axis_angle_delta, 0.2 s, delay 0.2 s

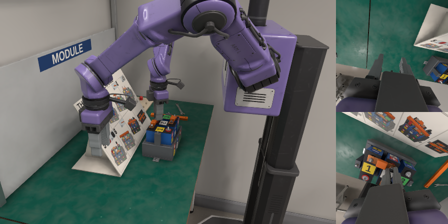R 369 -25 937, 0 0 -100, 51 -86 1, 9. L 466 337 1013, 0 0 -100, -3 -100 0, 46. Base. Camera 195 943 1435, 12 -89 -44, -99 -15 3

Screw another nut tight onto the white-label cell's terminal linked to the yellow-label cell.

right position: 0.1 -0.1 -0.1; rotation: 0.02 0.01 1.00 6.4; gripper: 1.9
left position: 0.1 -0.1 0.0; rotation: 0.36 0.92 0.17 0.1
base: 0.0 0.0 0.0
